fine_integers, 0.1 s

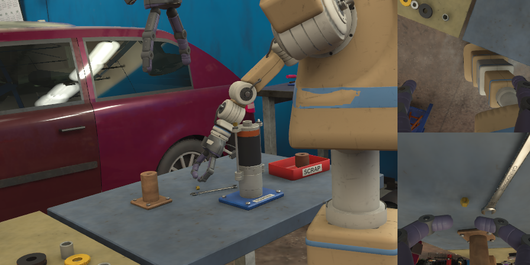R 516 -254 30, 39 40 -83, -72 69 0, 25, tips 0 -21 130, 0 21 131. L 301 239 426, 0 0 -100, 0 -100 0, 126, tips 0 75 146, 0 -74 147. Base. Camera -159 1047 470, 44 -88 -19, -90 -43 -7
51609,-25401,3039,-10098,23731,3113,2541,0,-2124,13018,0,2077,13061,30094,23876,42616,-31402,5,6,12610,0,7456,14602,0,-7407,14654,0,0,0

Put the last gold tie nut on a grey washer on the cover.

51798,-25372,2071,-10064,23667,3158,2553,0,-2135,13017,0,2087,13053,30105,23912,42599,-31414,5,18,12610,0,7457,14601,0,-7406,14654,-4,-5,-1
